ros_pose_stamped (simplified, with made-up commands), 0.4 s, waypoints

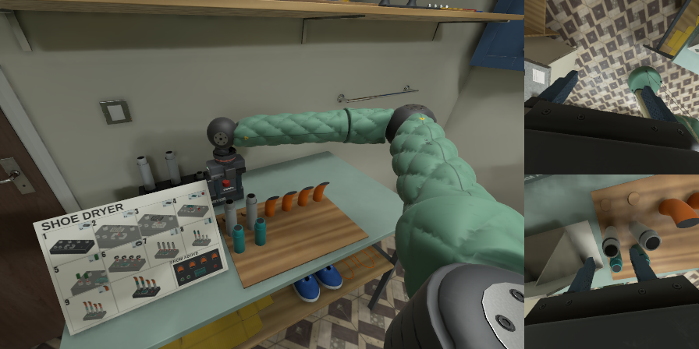R 683 -309 204, 0 0 -100, -16 -99 0, 59. L 528 693 539, 0 0 -100, 0 -100 0, 110. Base. Head -35 33. Camera 132 -50 660, 68 -49 -54, -58 -81 0
right_pose: {position: {x: 0.6832, y: -0.3086, z: 0.2038}, orientation: {x: 0.997, y: -0.083, z: 0.001, w: 0.002}}
right_gripper: {position: 0.0594}
left_pose: {position: {x: 0.5278, y: 0.6933, z: 0.5388}, orientation: {x: 1.000, y: 0.000, z: -0.002, w: 0.001}}
left_gripper: {position: 0.1100}
base: {forward: 0.0000, left: 0.0000, turn_left: 0.000}
head: {pan: -0.619, tilt: 0.570}

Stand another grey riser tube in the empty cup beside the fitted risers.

right_pose: {position: {x: 0.6830, y: -0.3076, z: 0.1027}, orientation: {x: 0.997, y: -0.082, z: -0.002, w: 0.001}}
left_pose: {position: {x: 0.5274, y: 0.6931, z: 0.5390}, orientation: {x: 1.000, y: 0.000, z: -0.001, w: 0.001}}
head: {pan: -0.618, tilt: 0.570}
